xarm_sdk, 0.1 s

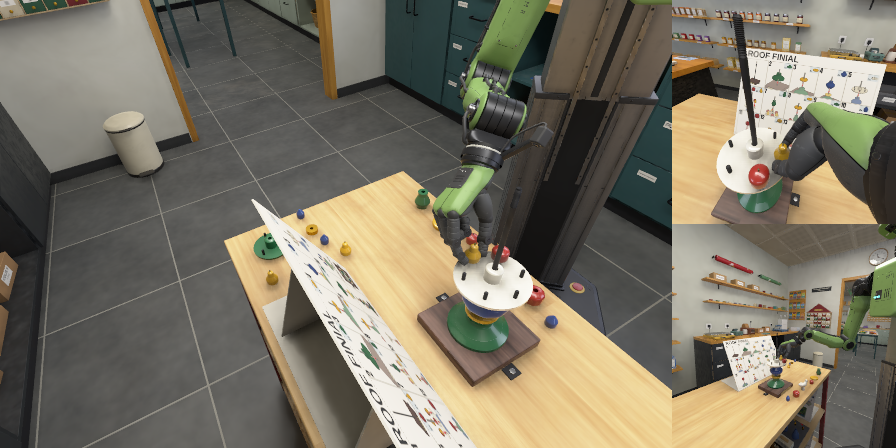R 521 -244 941, 38 32 -87, 70 -71 5, 10, tips 16 29 124, 15 64 125, 7 44 66, -10 42 59. Camera 975 -286 1403, -68 -28 -67, -31 95 -8
arm.set_servo_cartesian([521.0, -244.4, 941.0, 177.0, -29.3, 46.0])
arm.set_gripper_position(88)
arm.move_thumb(16.0, 28.7, 124.1)
arm.move_index(15.1, 63.8, 125.3)
arm.move_middle(6.9, 43.6, 66.4)
arm.move_ring(-10.0, 42.1, 59.1)

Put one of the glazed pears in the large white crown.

arm.set_servo_cartesian([521.6, -244.5, 940.3, 177.0, -29.3, 46.0])
arm.set_gripper_position(0)
arm.move_thumb(16.5, 33.7, 123.0)
arm.move_index(15.6, 59.2, 124.3)
arm.move_middle(6.9, 43.7, 66.7)
arm.move_ring(-10.0, 42.0, 58.8)
